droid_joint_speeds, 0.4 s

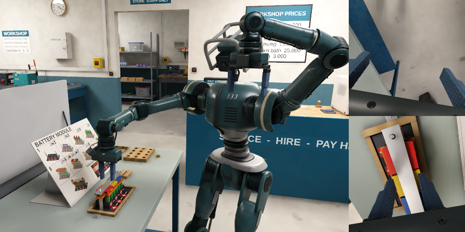R joints 78 25 -78 59 -103 88 2, 603 -194 114, 3 1 -100, 51 -86 1, 36. L joints -8 138 44 99 -36 104 -141, 330 255 493, 0 0 -100, 0 100 0, 110. Torso joints 455. Base. Camera 1078 711 610, -67 -71 -23, -73 68 1

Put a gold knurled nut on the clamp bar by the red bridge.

[-0.10, 0.67, 0.11, 0.94, 0.02, 0.15, 1.39, 0.67, 0.00, 0.00, 0.00, 0.00, 0.00, 0.00, 0.00, 0.00, 0.000, 0.000, 0.000, 0.000]
